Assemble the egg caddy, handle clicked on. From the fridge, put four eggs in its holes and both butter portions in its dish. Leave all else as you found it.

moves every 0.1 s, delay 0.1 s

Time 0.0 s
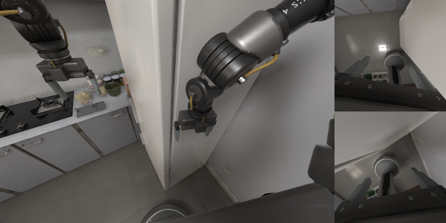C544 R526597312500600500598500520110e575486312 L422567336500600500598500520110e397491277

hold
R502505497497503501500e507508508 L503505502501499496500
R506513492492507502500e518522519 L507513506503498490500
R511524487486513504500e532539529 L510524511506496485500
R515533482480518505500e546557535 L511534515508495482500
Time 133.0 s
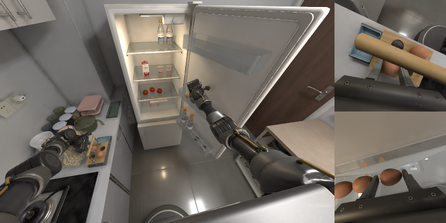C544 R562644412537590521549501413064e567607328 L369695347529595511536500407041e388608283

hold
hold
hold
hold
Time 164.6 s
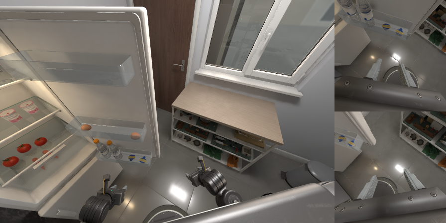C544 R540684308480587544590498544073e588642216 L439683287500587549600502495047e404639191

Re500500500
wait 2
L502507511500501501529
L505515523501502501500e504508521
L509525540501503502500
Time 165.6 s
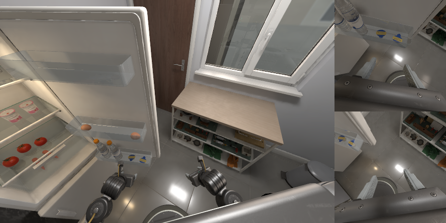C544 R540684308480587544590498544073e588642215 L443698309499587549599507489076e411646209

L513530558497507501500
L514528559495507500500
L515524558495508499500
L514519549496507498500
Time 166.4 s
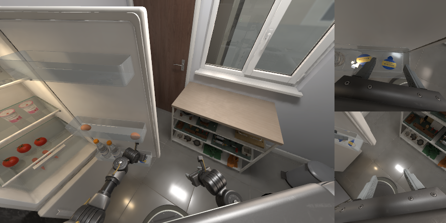C544 R540684308480587544590498544073e588642215 L451715345508591540596504473076e429646250

hold
hold
L500506499495500501497
L499513498489500502500
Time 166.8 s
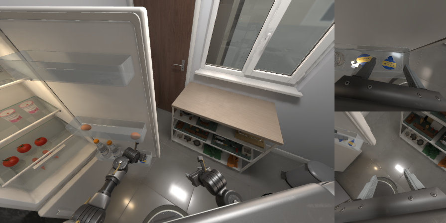C544 R540684308480587544590498544073e588642216 L452715345508591540596504473076e429646251

L500521497481499503500
L499527496476499504497
L501527497483500503500
L501524498
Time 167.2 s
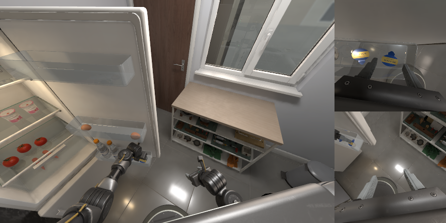C544 R540684308480587544590498544073e588642216 L452724344504599515596500473070e434641264

L500521498498500501500
L499517499
L499514500
L500512500
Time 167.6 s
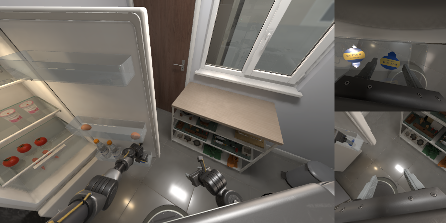C544 R540684308480587544590498544073e588642216 L452733344503599512596500473070e438636274

L500508501
L500505500
hold
hold
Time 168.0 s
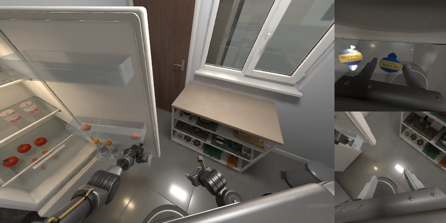C544 R540684308480587544590498544073e588642215 L452736343503599512596500473070e439633277

L500500500
hold
hold
L500500500500500500489
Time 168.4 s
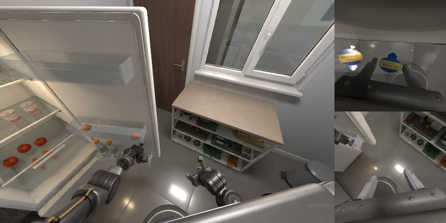C544 R540684308480587544590498544073e588642215 L452736344503599512596500473070e440633278

hold
hold
hold
hold
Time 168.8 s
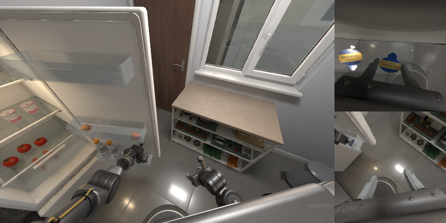C544 R540684308480587544590498544073e588642216 L452736344503599512596500473060e440633278

hold
hold
hold
hold
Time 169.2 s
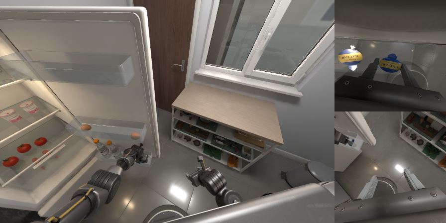C544 R540684308480587544590498544073e588642216 L452736344503599512596500473059e440633278

hold
hold
hold
hold
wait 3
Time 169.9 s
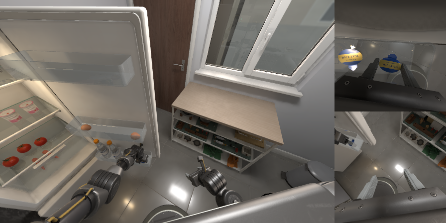C544 R540684308480587544590498544073e588642216 L452736344503599512596500473059e440633278

hold
hold
hold
hold
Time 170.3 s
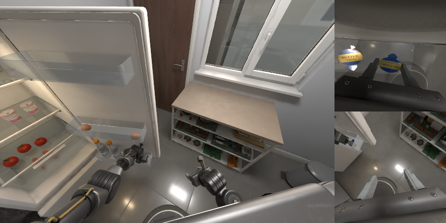C544 R540684308480587544590498544073e588642216 L452736344503599512596500473059e440633278

L500495501
L500489501501500500500
L500480502506500499500e484519470
L501472503511500498500e479524459
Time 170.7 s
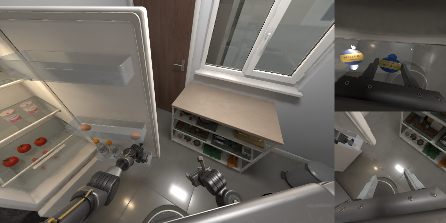C544 R540684308480587544590498544073e588642215 L452734344503599512596501473059e438634275

L498464503518500498500e471525450
L497458503525500497500e466523443
L488459495524502496500e463516444
L472466485515504497500
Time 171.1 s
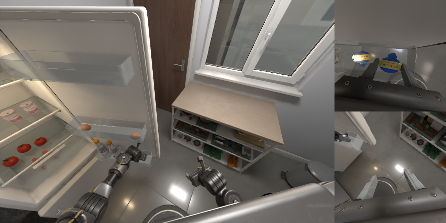C544 R540684308480587544590498544073e588642216 L451720345505594535596505474059e428644256

L456475476506506498500
L447482469501506499500
L442486463500506500500
L442487460499505500500
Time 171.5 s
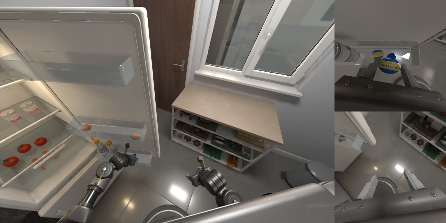C544 R540684308480587544590498544073e588642216 L436709337510588546595506468059e414646238

L443486458498504500500
L445486457497503499500
L446487455497503499500
L446488454497503500500
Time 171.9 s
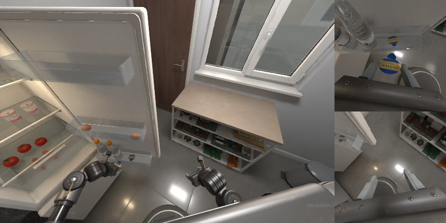C544 R540684308480587544590498544073e588642216 L414703320512589544593506463059e400643225

L447488453497502500500
L448487451497502500500
L449487451
L449488450497501500500
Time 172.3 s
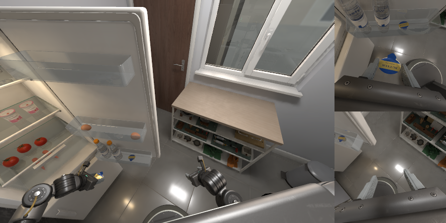C544 R540684308480587544590498544073e588642216 L393698301514591540591504460059e386634211

L451489450497501500500
L452488450497501500500e478469466
L453489448497501500500e482469467
L454489448497501500500e484469469
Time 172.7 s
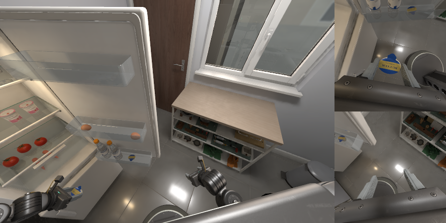C544 R540684308480587544590498544073e588642216 L373693280514592537591503458059e375622195

L454490447496501500500e486468471
L455490447496501500500
L456491446496501501500
L457491444497501501500
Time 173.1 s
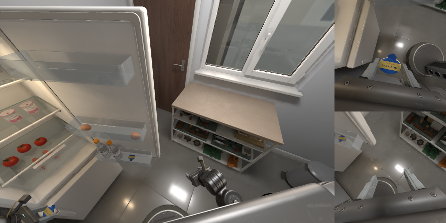C544 R540683308480587544590498544073e588642216 L354688258515593532590500457059e369609183

L458492443497501501500
L459492443496501501500
L460493442496501501500
L462494440496501501500
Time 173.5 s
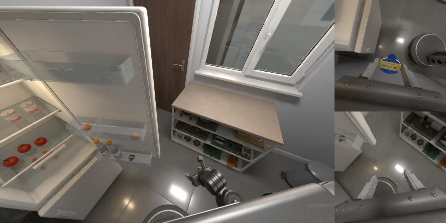C544 R540684308480587544590498544073e588642216 L337684235515595528589499455059e366597175

L464496438495502502500
L466497436495503502500e494483500
L471500436495503502500e494489504
L477503434495504503500e494489503
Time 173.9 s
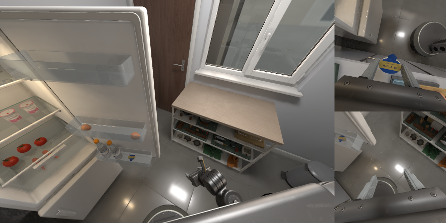C544 R540684308480587544590498544073e588642216 L323682210514597522588498453059e363588173

L486509433494506504500e497493500
L498515433494508505500
L508518443495508505500
L515518458496507505500
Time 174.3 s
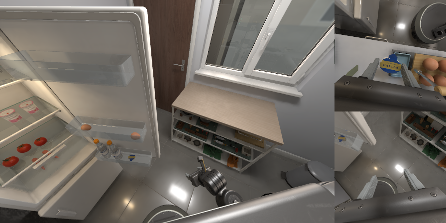C544 R540684308480587544590498544073e589642215 L317685183511598515584499446059e362585173

L514513476497505503500
L508506490
L502501499499501501500
L500501501
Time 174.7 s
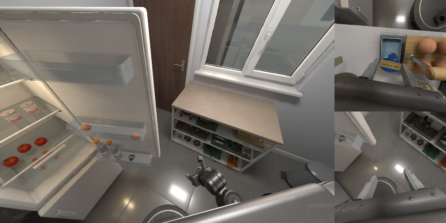C544 R540684308480587544590498544073e588642216 L321690172508599510580500440059e367586167

hold
hold
hold
L500503500
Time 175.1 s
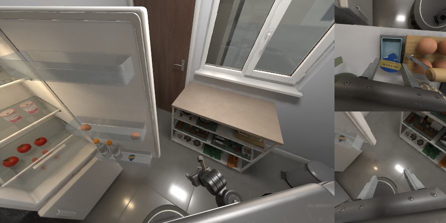C544 R540684308480587544590498544073e588642216 L321691171507599510580500440059e367586166

L500508501
L499514502
L499516501
L499515501
